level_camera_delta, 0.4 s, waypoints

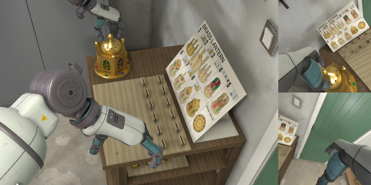R -22 681 405, 0 100 -1, 99 0 -13, 119, tips 21 -14 152, 30 130 154, 6 130 155. L -106 921 1132, 2 100 4, -98 3 -21, 36, tips 22 -19 153, 21 -96 155, 9 -56 89. Base. Camera 1109, 1 75 66, 100 -2 0

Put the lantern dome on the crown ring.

R500500500t500500500m500500500 L500500500500500500525t500518500i500482500m500501504 B500500500
